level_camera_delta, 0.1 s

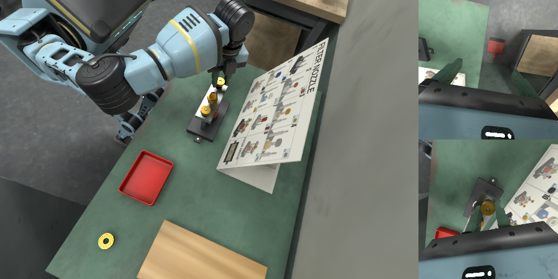R 88 509 449, 0 100 -1, 95 0 30, 29. L 145 454 742, 0 100 0, 43 0 90, 110. Base. Camera 650, 9 90 43, 99 -10 0

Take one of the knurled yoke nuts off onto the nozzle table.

R500499502501444500492 L500500501 B500500500
